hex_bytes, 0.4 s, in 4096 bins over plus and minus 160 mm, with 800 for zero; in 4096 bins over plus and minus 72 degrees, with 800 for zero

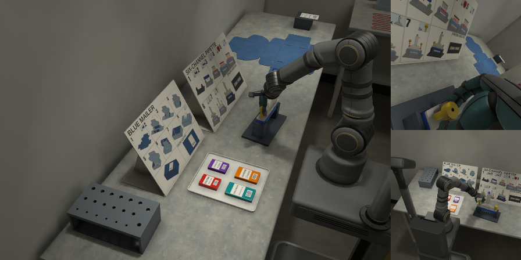R 281 838 1176, 0 100 0, 8 0 100, 31, tips 12 17 104, 20 60 105, 6 61 106. Base. Camera 991, 1 63 78, 100 -2 0

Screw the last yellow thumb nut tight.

7FA7F98027FF7FC7FBD8880A88E7FF80176F8008007747FF800800800
